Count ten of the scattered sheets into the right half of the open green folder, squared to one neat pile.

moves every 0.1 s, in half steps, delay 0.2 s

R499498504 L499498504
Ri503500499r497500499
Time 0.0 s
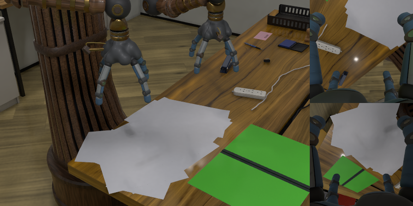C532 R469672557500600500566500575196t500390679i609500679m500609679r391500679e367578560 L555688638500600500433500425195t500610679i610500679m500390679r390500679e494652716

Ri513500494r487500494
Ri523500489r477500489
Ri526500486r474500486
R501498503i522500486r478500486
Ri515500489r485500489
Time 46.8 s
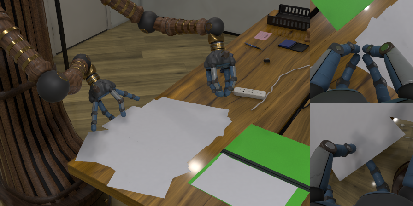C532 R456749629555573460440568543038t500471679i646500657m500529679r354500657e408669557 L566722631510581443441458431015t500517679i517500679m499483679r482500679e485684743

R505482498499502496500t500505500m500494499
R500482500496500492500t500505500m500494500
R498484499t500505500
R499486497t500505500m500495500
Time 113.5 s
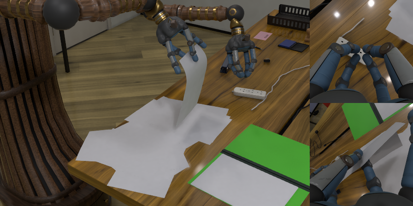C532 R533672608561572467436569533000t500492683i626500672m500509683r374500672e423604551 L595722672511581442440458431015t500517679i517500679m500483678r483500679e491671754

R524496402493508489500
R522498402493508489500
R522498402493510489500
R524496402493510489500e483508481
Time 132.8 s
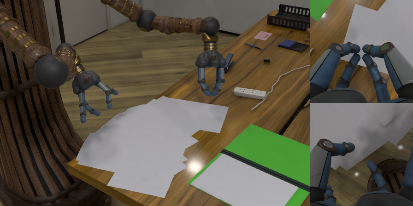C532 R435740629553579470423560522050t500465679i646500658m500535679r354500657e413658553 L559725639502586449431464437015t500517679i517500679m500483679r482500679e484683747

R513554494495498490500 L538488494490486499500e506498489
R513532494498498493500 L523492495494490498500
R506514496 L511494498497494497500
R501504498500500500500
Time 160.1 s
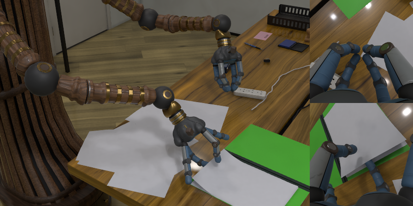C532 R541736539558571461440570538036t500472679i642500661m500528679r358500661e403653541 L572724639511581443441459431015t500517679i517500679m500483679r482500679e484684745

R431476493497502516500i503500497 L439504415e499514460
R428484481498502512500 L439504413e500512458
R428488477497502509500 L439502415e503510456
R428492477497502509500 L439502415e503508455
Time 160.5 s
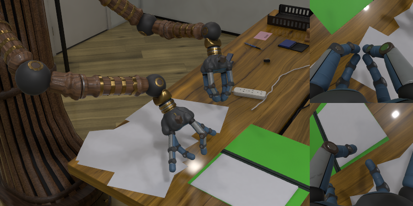C532 R528731540550575457433565537036t500472679i646500657m500528679r358500661e397649533 L559725621510581443441459431015t500517679i517500679m500483679r482500679e484687737

R428494477499502510500 L439502415e502508452
R428494475499502510500 L439504415e503506450
R429494473497502509500 L439504415e502504446
R429494473497502509500 L441502416e503502444
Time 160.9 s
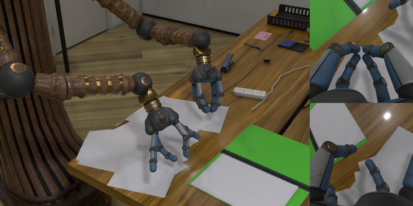C532 R512729535545577455430561536036t500472679i646500657m500528679r358500661e386647526 L546726602510581443441459431015t500517679i517500679m500483679r482500679e484689727

R429496473497502508500 L440502418e503500444
R429496473497502508500 L440504418e503498442
R429496473497502508500 L439504415e502496439
R431496474497502508500 L439504415e500494434
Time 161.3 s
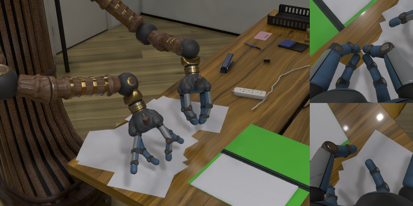C532 R496729530540579453427558536036t500472679i646500657m500528679r358500661e375644520 L533727583510581443441459431015t500517679i517500679m500483679r482500679e484689716

R431496474497502508500 L440504418e498492434
R429498473499502508500 L442504418e498492434
R431498474499502508500 L440504418e497490431
R430498476497502508500 L440506418e493488428
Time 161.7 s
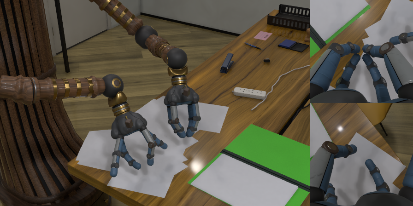C532 R483728524536579451425556535036t500472679i646500657m500528679r358500661e367642516 L521729566510581443441459431015t500517679i517500679m500483679r482500679e484688705

R430500476497502508500 L442506418e490486426
R432500476497502508500 L442506418e488484426
R432502476497502508500 L441508420e486482425
R432504476497502508500 L441512420e480482423
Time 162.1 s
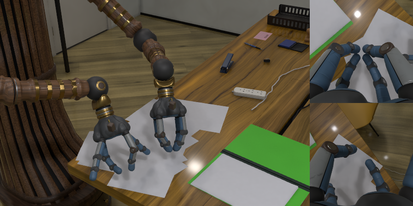C532 R465728518531581449422552535036t500472679i646500657m500528679r358500661e352638511 L507731545510581443441459431015t500517679i517500679m500483679r482500679e482685686

R432508476497500508500 L441514420e477482422
R440516479498500506500 L444518423e474480423
R452524485498502506500 L450526432e469484430
R473530493 L467536455e471492450
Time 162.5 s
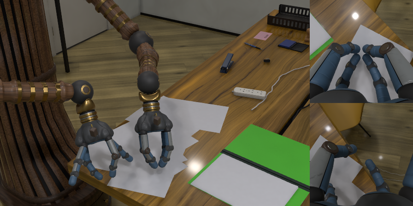C532 R450730512526581448420548534036t500472679i646500657m500528679r358500661e341636509 L494734526510581443441459431015t500517679i517500679m500483679r482500679e477681669

R488532498 L484544480e476502471
R497524501 L495538496e484506486
R501512503 L499524502
R499504504r495500495
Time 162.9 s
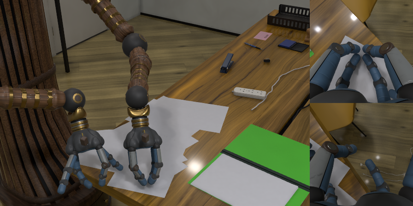C532 R444737510524581447419547535036t500472679i646500657m500528679r358500661e339639510 L487743517510581443441459431015t500517679i517500679m500483679r482500679e472681662

Rr494500495 Lm499499500
Rr493501494 L501504503
Rr493502493
Lm497498501
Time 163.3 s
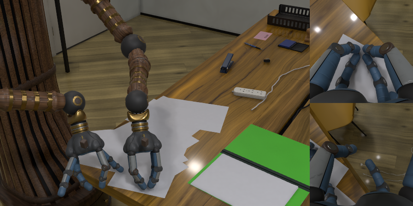C532 R444738510525581448419547535036t500472679i646500657m500528679r357498660e338640510 L487744517510581442441459431014t500517679i517500679m502484678r484501678e471681662

Lr497498501
Rr499501498
Rr500501500 Lm496498501
R493498513499502502500t500494499m500506500r501501501 Lm496497501
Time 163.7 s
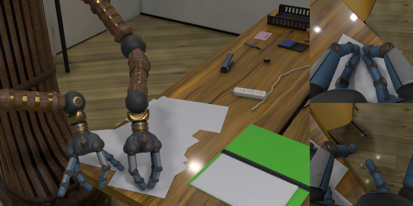C532 R444738510524581447419547535036t500472679i646500657m500528679r352500655e339640510 L487744517510581442441458431014t500517679i517500679m502484678r484501678e471681662

R482498528499508502500t500493499m500507500 Lr497497502
R470500549500516500500t500494500r501501501
R459500568498522499500r501500501 Lm496497502
R453498579497526501500r501500502 Lr496497502
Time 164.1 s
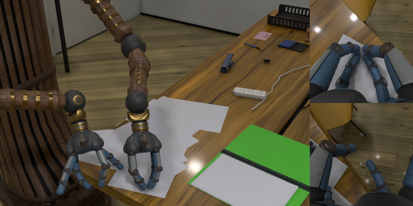C532 R442738514522582447421547539047t500466678i646500657m500533678r352501655e339642511 L487744517510581442441458431014t500517679i517500679m501483678r484501678e471681662

R455498582499526502500 Lm495497502
R455500582499526502500r502500502
R456500584499526502500
R457500587499526502500r501500501
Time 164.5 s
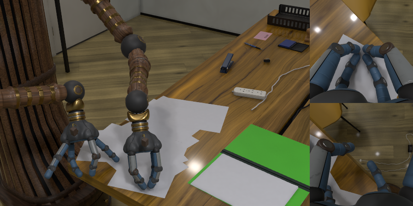C532 R431738531512582443430547553050t500465679i646500657m500535679r353500657e342652514 L487744517510581442441458431014t500517679i517500679m501483679r483500679e472681662

R459500587499526502500
R465500577499524504500e545534522
R473498558499518504500e554504510 Lr496497502
R487494542500510500500r500501500e551482501 L503494510m495496502
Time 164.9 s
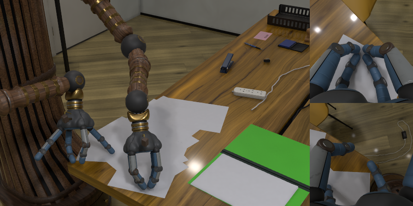C532 R423738547503582442440547564051t500465679i646500657m500535679r354500658e346662519 L487744517510581442441458431014t500517679i517500679m501483679r483500679e471681662

R501486534501500498500e547468493 L510476519
R509476541500496494500e556456492 L525458536
R512470555501494492500e570448495 L539448558m502501499r502501499
R517474565501492490500e581450505 L548454576m504503499r503502499
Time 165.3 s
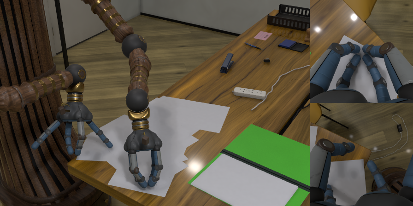C532 R420736558499582442446548569051t500465679i646500657m500535679r354500658e359656519 L489741519510581442441459431017t500517679i517500679m496480680r480498680e474681666

R519484568503492491500e586452513 L554468582m504503499
R519492568505492493500e590454521 L556478583r502501499
R520494569505494493500e592456528 L558482584
R518496570505494493500e593458537 L557484586
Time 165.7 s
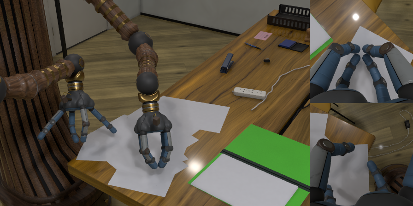C532 R424732572509582443446552566051t500465679i646500657m500535679r354500658e379646522 L500732535511581442441458431015t500517679i517500679m500482679r482499679e480685681

R518498570505494493500e584468540 L557486586
R520498571505494493500e565488538 L557488586
R518500570505494493500e565488544 L557488586
R519502568505494491500e562490547 L555490585
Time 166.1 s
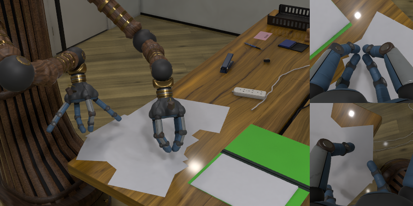C532 R429732587517583446446553565051t500465679i646500657m500535679r354500658e397640530 L512729553511581442441458431015t500517679i517500679m500483679r483500679e483688697

R519502568505492491500e549506547 L555490585
R516504569505492493500 L556488583
R514506569503494492500e540518548 L556488581e507496551
R512508568503494491500e556496558 L554490581e507492551
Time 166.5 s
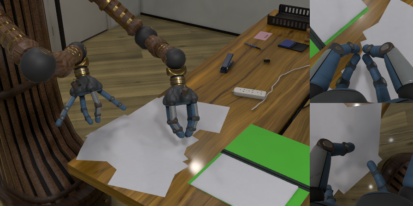C532 R433732600524583449446554564051t500465679i646500657m500535679r354500658e407640539 L523727569510581442441458431015t500517679i517500679m500483679r483500679e483689708

R510510569503492491500e553496561 L554490582e506494549
R502516566503494491500e538518556 L556490583e505494546
R493526563501494490500 L556488583e506492544
R487538549498494489500 L554488581e504490542
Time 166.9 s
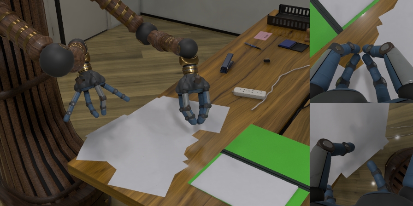C532 R437734618532582453446557562051t500465679i646500657m500535679r354500658e421644555 L538725590510581442441458431015t500517679i517500679m500483679r483500679e484689723

R484554528496496488500 L553490580e505488540
R491558507493496489500 L550490575e505488535
R504552489491498490500 L545490566e505488529
R510538484494500494500 L532492549e505490521
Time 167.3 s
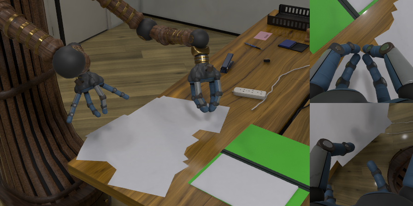C532 R435743627539579452449562560051t500465679i646500657m500535679r354500658e424651564 L549723606510581442441458431015t500517679i517500679m500483679r483500679e484688731

R507522487497500497500 L520496533
R502510494499500497500 L509496516
hold
R498500499 L497496501
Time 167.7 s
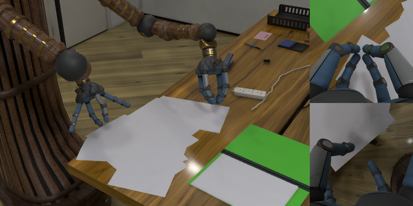C532 R437751624544574449452567556051t500465679i646500657m500535679r354500658e424656568 L557722617510581442441458431015t500517679i517500679m500483679r483500679e484687737

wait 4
R498500499
hold
hold
R501498496t500501500
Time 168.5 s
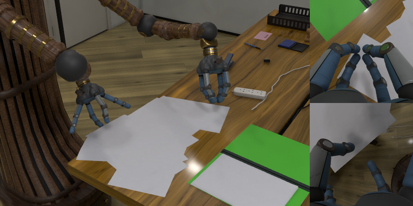C532 R437752624544573448452568556051t500465679i646500657m500535679r354500658e424656568 L557722618510581442441458431015t500517679i517500679m500483679r483500679e484686737

R517494476t500505500m500496500
R533490454500498500500t500505500
R534484452t500505500m500496500
R523480464t500505500m500495500
R515480476t500505500
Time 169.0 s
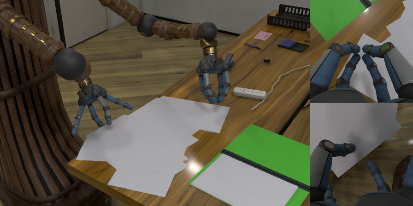C532 R442751617545573449452568555043t500469679i646500657m500532679r354500658e423650562 L558722618510581442441458431015t500517679i517500679m500483679r483500679e484686737

R507480486499500497500t500505500m500495500
R502480494495500496500t500505500m500495500
R499480497493500495500t500505500m500495500
R498482499t500505500m500495500
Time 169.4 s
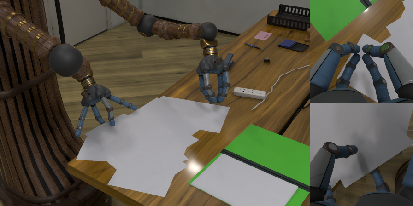C532 R446747613545573449452568555034t500475679i646500657m500528679r354500658e422646558 L557722618510581442441458431015t500517679i517500679m500483679r483500679e484686737

R499486497t500505500m500495500
R502486494500500500500t500505500m500495500
R503486492502500501500t500506500m500495500
R503488492504500501500t500506500m500494500
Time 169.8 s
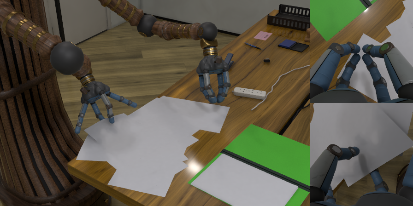C532 R446743612546571447453570553020t500482679i646500657m500521679r354500658e423644559 L558722618510581442441458431015t500517679i517500679m500483679r483500679e484686737

R502492494503500503500t500506500m500494500
R501494498t500506500m500494500
R498496499502500501500t500506499m500494499
Rt500506499m500494499
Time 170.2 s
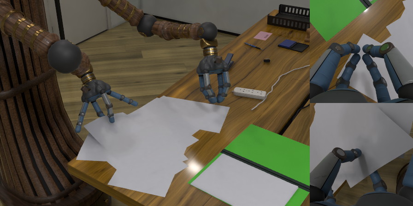C532 R447741611545573448452569554009t500488679i646500657m500516679r354500658e422642556 L557722618510581442441458431015t500517679i517500679m500483679r483500679e484686737

Rt500506501m500494500
Rt500506501m500494500
Rm500491500
Rm500489498
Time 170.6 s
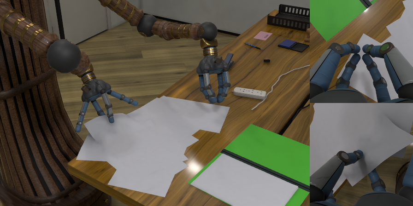C532 R447741611545573449451568555000t500494681i646500657m500512681r354500658e422641556 L557722618510581442441458431015t500517679i517500679m500483679r483500679e484686737

Rt500509496i497500503m500489494r502500502
Rt500511495i493500506m500488493r506500505
Ri493500506r507500506
Ri492500506m500487493r507500506
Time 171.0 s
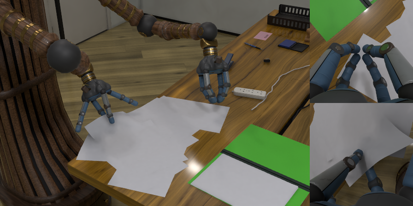C532 R447741611545573449452568555000t500493682i645500658m500510683r355500658e422641556 L557722618510581442441458431015t500517679i517500679m500483679r483500679e484686737

R498488499502500501500i492500506r508500506
R501472498505500504500i492500506r505500504
R502446494510500508500i492500505
R503418492515500512500r502500502e476428447
